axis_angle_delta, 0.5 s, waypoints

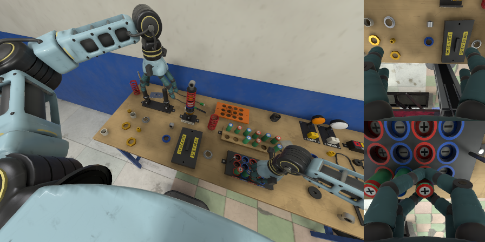R 341 -260 860, 0 0 -100, -2 -100 0, 0, tips 19 -5 131, 19 7 131, -19 6 131, -19 -5 131. L 470 238 1116, 0 0 -100, 0 -100 0, 112, tips 19 66 131, 19 -66 131, -19 -66 131, -19 66 131. Base. Camera 122 23 1447, 55 19 -81, 32 -95 0

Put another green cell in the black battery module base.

right position: 0.0 0.0 -0.6; rotation: 0.04 -0.80 -0.60 0.2; thumb: 0.0 -0.7 -0.1; index: 0.0 0.3 -0.1; middle: 0.0 0.5 -0.1; ring: 0.0 -0.5 -0.1
left position: 0.0 0.1 0.0; rotation: -0.59 -0.81 -0.06 0.2
base: 0.0 0.0 0.0
